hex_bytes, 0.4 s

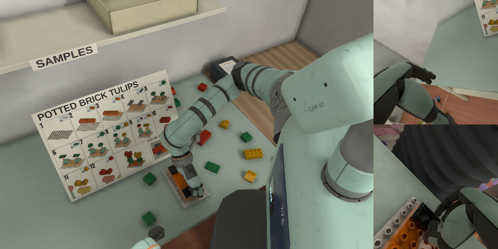R 54 840 460, 0 100 0, 49 0 -87, 3, tips 15 28 87, 16 51 88, 5 36 62. L -136 643 152, 0 100 0, 99 0 -16, 81, tips 13 10 103, 18 -89 104, 3 -90 105. Base. Camera 1630, 3 75 66, 100 -4 0

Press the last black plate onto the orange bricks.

7F77FE7FF800800800FFF80C8A07B581D77D7BA8008007D87FC7FD803800800800000800800800800800800800800800800800800
